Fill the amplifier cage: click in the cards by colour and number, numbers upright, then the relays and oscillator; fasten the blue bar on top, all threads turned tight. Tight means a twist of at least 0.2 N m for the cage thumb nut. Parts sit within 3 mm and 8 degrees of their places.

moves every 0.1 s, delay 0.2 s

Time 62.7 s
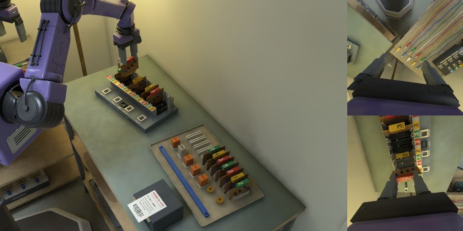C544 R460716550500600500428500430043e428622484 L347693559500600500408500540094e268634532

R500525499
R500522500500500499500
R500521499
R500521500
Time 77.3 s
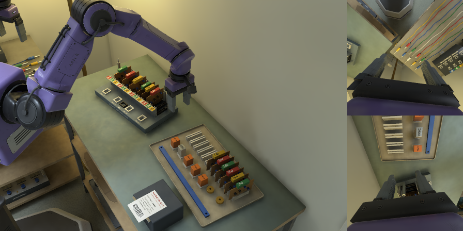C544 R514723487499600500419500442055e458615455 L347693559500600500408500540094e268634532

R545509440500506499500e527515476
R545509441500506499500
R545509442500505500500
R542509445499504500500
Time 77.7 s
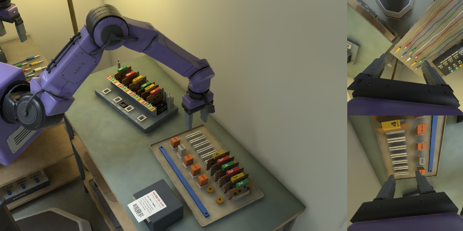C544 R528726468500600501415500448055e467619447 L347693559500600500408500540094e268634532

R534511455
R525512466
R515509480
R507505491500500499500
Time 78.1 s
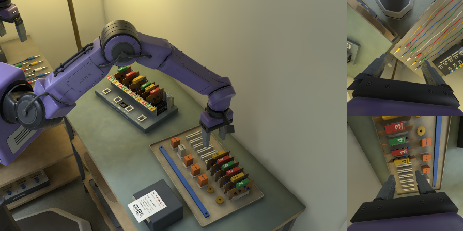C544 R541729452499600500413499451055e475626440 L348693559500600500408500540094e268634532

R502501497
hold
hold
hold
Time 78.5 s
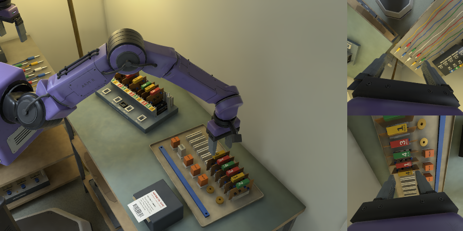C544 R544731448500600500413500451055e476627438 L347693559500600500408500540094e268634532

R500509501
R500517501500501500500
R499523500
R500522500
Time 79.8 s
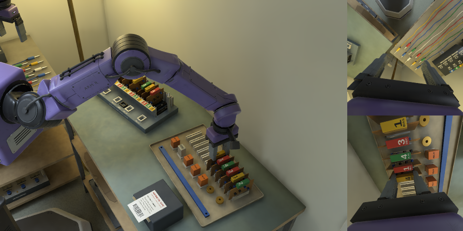C544 R544738448500600500412500452043e478631439 L347693559500600500408500540094e268634532

R500491500
R499481500
R497470504
R492465510
R483463524500499500500
R474466536500498500500
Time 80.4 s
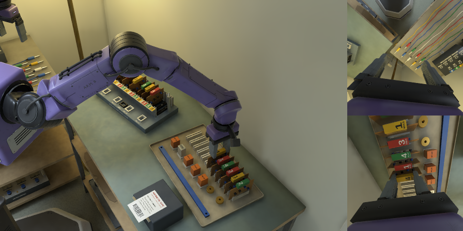C544 R544733449500600500412500452043e476627439 L348693559500600500408500540094e268634532

R467468546500497500500e470471523
R463469551500496500500
R461470552500494501500
R461470553500493501500
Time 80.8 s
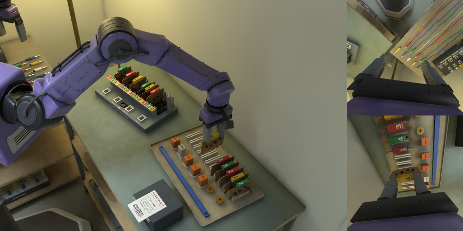C544 R536722460501600500413501450043e467618445 L347693559500600500408500540094e268634532

R461471553500493501500
R461471554500493500500
R461471554500492500500
R461471554500492500500
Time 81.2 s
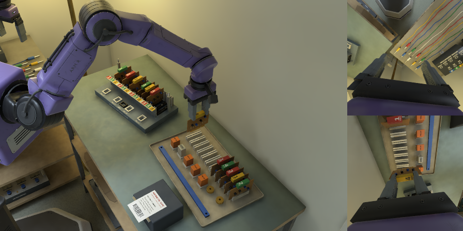C544 R523712476500600500417500444043e457611450 L347693559500600500408500540094e268634532

R460471554500492501500
R461471554500492501500e472492516
R462471553500493501500e473494516
R464474550500493501500e476497516
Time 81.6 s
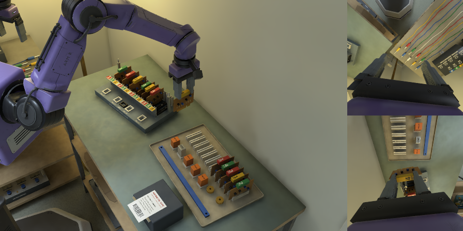C544 R511703493500600500422500437043e447607455 L347693559500600500408500540094e268634532

R467486544
R473501537501496500500
R480523527501497500500
R487538519501497500500
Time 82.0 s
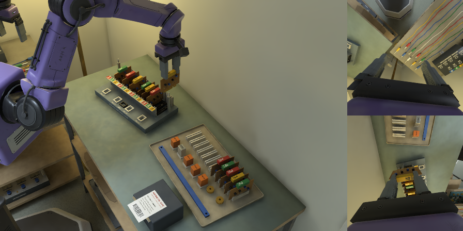C544 R500696509500600499426500432043e441607460 L347693560500600500408500540094e268634532

R493543510
R496538505
R499525501
R499512500
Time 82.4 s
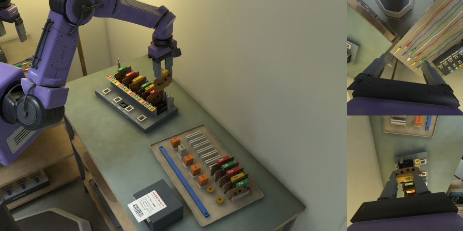C544 R495707515500600500428500430043e442611466 L347693560500600500408500540094e268634532

hold
hold
hold
hold
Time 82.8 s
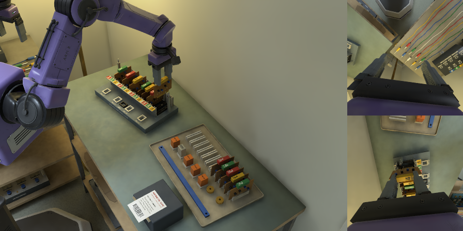C544 R495711515500600500429500430043e443612466 L347693559500600500408500540094e268634532

R500510500
R500519500499500500500
R500528499
R501531500
R501529500500500499500e505512512
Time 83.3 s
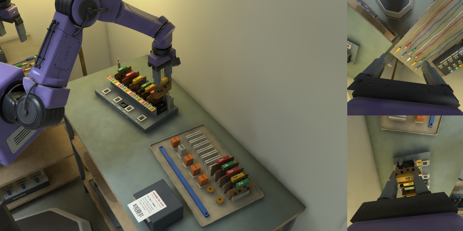C544 R495715515500600500429500430043e444614468 L347693559500600500408500540094e268634532

R500525500e504511511
R500522499e503510509
R499520499
R500520500
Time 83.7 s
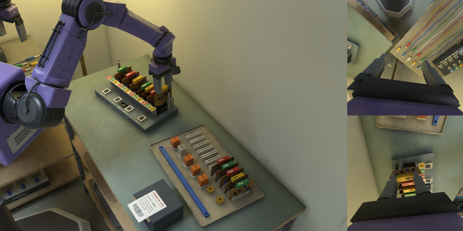C544 R495724515500600499429500430043e446617471 L348693559500600500408500540094e268634532

R500520500
R500518500
R500517500
R500514500
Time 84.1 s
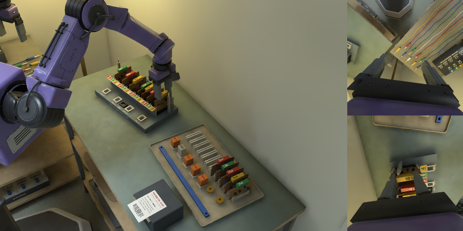C544 R495730515501600499429500430043e448620473 L347693559500600500408500540094e268634532

R500514500
hold
R500513500
R500506500
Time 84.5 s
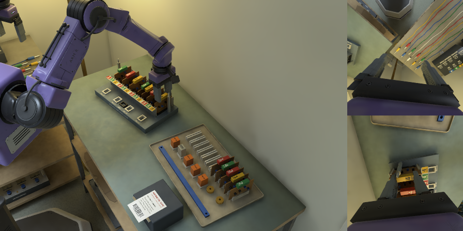C544 R495732515501600499429500430043e448622474 L347692559500600500408500540094e268634532

R500499500
R500498500
R500497500
hold
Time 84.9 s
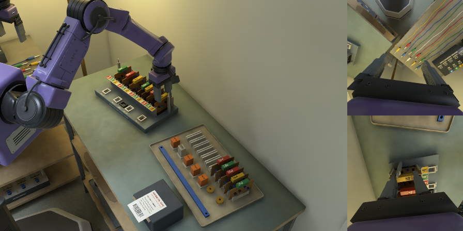C544 R495732515501600499429500430043e448621474 L347693559500600500408500540094e268634532

hold
hold
R500499500
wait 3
R500500500500500500510
R500500500500500500509
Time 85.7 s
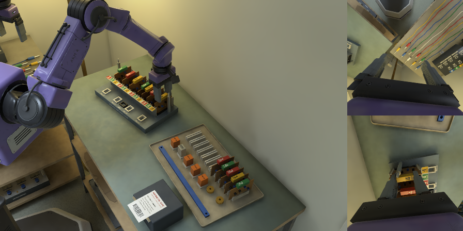C544 R495732515501600499429500430043e448621474 L347693559500600500408500540094e268634532

R499500499
hold
R500496499
R500485500
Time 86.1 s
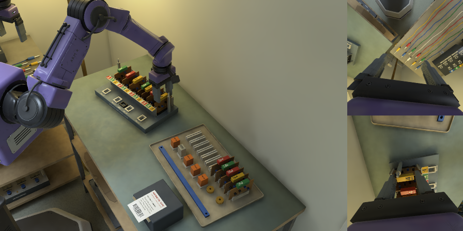C544 R495732515501600499429500430052e448621474 L347693559500600500408500540094e268634532

R503473497
R507462491
R514462479500501501500
R524473465500503501500
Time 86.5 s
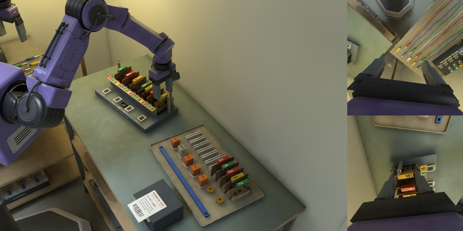C544 R496725514501600499429500430052e446617471 L347693560500600500408500540094e268634532

R532488453500505501500
R539500445500506500500e519497477
R542507441500507500500
R542509440500508500500
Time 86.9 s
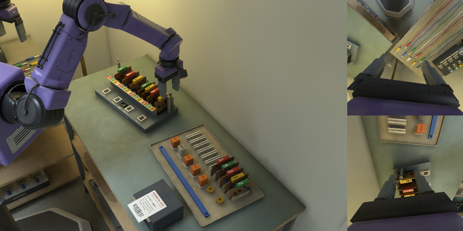C544 R505719502500600500426500433052e450613462 L347693559500600500408500540094e268634532

R542510439500508500503
R542510439500508500500
R543510438499508500500
R543510438500508500500
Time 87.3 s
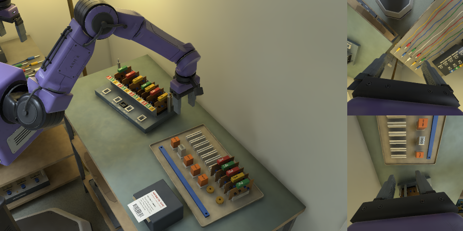C544 R518721483500600500420500440055e459615454 L347693559500600500408500540094e268634532

R543510438500508500500
R542510438500507500500e526517475
R542510439499507499500
R541511441499506499500
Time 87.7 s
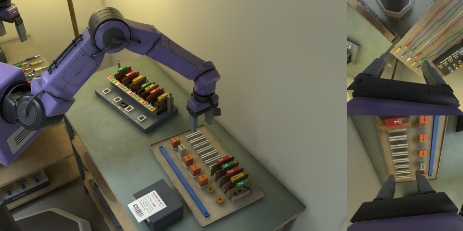C544 R532725464499600500415500447055e468619445 L347693559500600500408500540094e268634532

R537511447
R529512457
R520512469
R511508483
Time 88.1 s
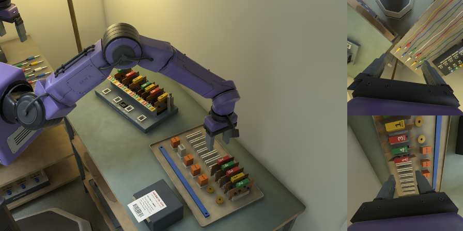C544 R544728446500600500413500451055e475626438 L348693559500600500408500540094e268634532

hold
hold
hold
R500500500
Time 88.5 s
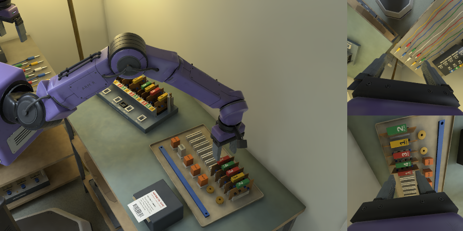C544 R547730442500600500413500451055e477629436 L347693559500600500408500540094e268634532

R500501500
R500508500500501500500
R500516501501502500500
R500522501
R500522500
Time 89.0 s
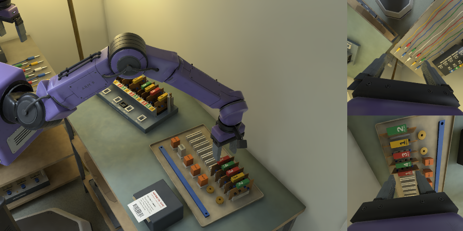C544 R547731442500600500413500452055e478630436 L347693559500600500408500540094e268634532

R500517500
R500509500500500500500
hold
R500500500500500500475
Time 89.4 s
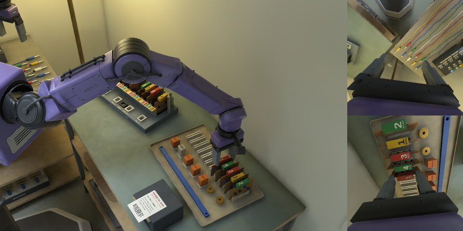C544 R547738442500600500412500453055e480633436 L348693559500600500408500540094e268634532

R500500500
hold
hold
hold
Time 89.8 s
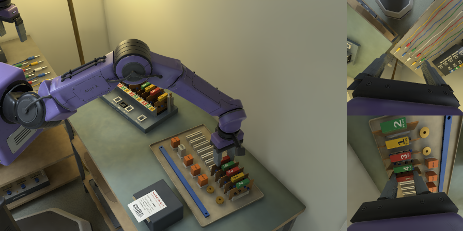C544 R547738442500600500412500453043e480633436 L347693559500600500408500540094e268634532

hold
R500490500
R499480500
R496471504
R491468511
R480469524
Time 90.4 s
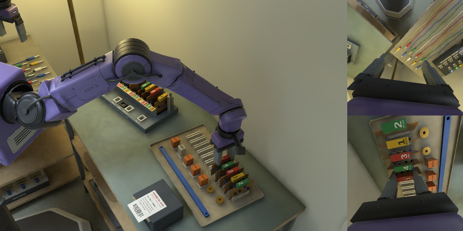C544 R547735442500600500412500453043e478630436 L348693559500600500408500540094e268634532

R470472537
R462475547
R457477553500499501500e467471528
R455478555500498501500
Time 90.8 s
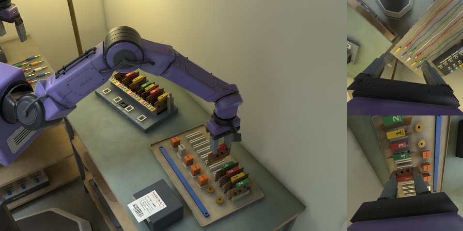C544 R541726450500600500412500453043e471621440 L348693559500600500408500540094e268634532

R454479556500497501500
R453480557500496500500
R453480557500496500500
R453480557500495500500
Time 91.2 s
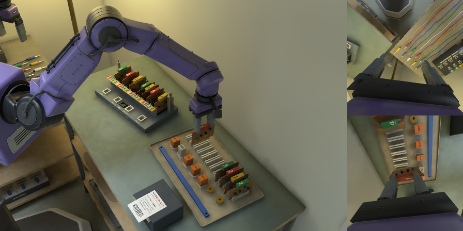C544 R527718467500600500413500451043e460613449 L347693559500600500408500540094e268634532

R453480557500495501500
R453480557500495501500e466489521
R454480556500495501500e466492520
R454480556500495501500e467494520
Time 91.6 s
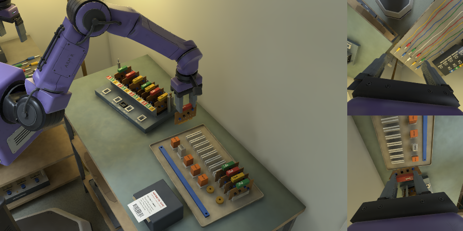C544 R512712485500600500415500447043e449609455 L347693559500600500408500540094e268634532

R454479557500495501500
R454479557500495500500
R454479557500495500500
R454480556501495500500
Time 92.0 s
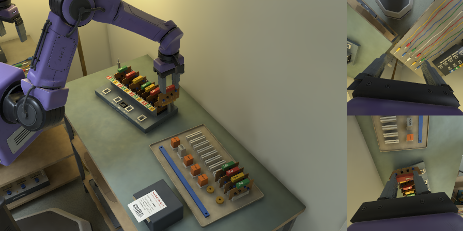C544 R498706503500600500418500442043e438607461 L347693559500600500408500540094e268634532

R454480557501495501500
R454480557501495501500e477506518
R454480557500495501500
R453482557500495500500
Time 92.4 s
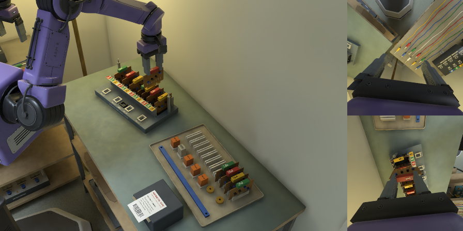C544 R483699521500600500422500438043e431607466 L347693559500600500408500540094e268634532

R453484557500495500500
R452489557500495500500
R453495558501496500500
R453506557501496501500e496525528
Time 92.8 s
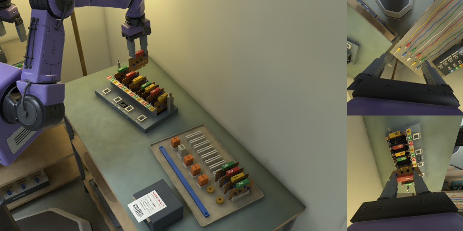C544 R468693539500600499425500434043e425611473 L347693559500600500408500540094e268634532

R456517554501497501500e500530529
R463532546e506532528
R471544536e506532525
R482545522501499500500
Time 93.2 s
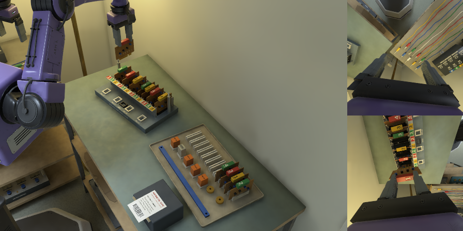C544 R453695557500600499428500431043e424620482 L347693559500600500408500540094e268634532

R490540512
R497526504
R499514501
hold
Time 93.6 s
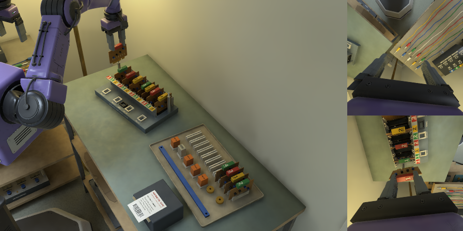C544 R447709564500600500428500430043e425627488 L347693560500600500408500540094e268634532

hold
hold
hold
R500510499
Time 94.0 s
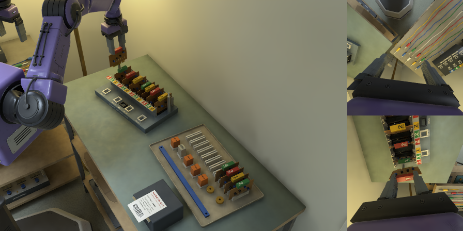C544 R447711564500600500429500430043e425628488 L347693559500600500408500540094e268634532

R500520499499500500500
R500528499e508512506
R501530500e508513506
R501528500e507512506
R501525500e503511505
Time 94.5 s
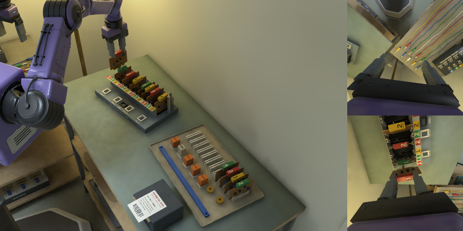C544 R447717564500600499429499430043e427631490 L347693559500600500408500540094e268634532

R500522499500500499500e502510505
R500521499e501510505
R500521500
R500520500
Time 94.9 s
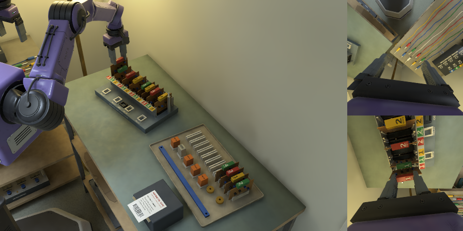C544 R447725564500600499429500430043e427634491 L347693559500600500408500540094e268634532

R500518500
R500516500
R500514500
R500514500
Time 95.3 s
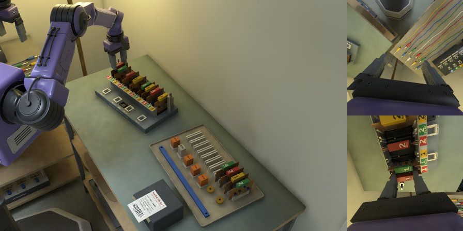C544 R447731564501600499429500430043e428637493 L347693559500600500408500540094e268634532

R500515500
R501513500
R501506500
R501499500
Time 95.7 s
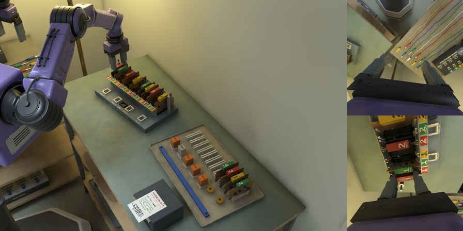C544 R447732564501600500429501430043e428638493 L347692559500600500408500540094e268634532

R501497500
hold
hold
hold
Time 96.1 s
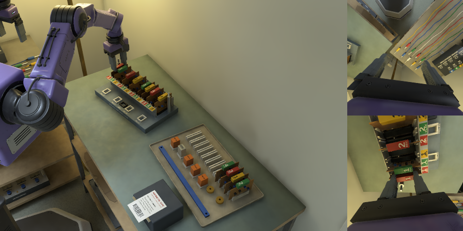C544 R447732564501600499429500430043e427637493 L347693560500600500408500540094e268634532

R500500499500500500500
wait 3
R500500499500500500510
R500500499500500500509
R500499500
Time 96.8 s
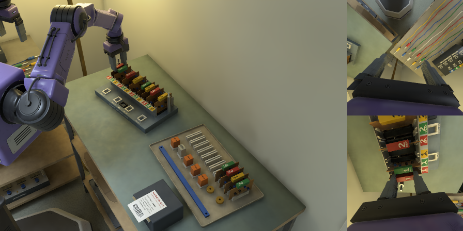C544 R447732564501600499429500430046e427637493 L347693560500600500408500540094e268634532

R501490500500500501500
R502479499
R510469490
R519465477
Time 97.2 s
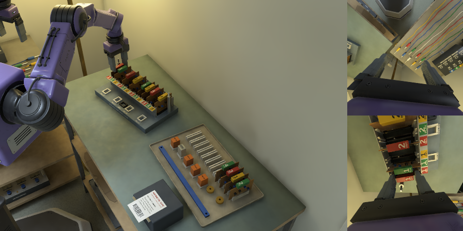C544 R447730564501600499429500430052e428636492 L347693560500600500408500540094e268634532

R530469462500501500500
R537478452500502500500
R542488445
R545495443499503500500
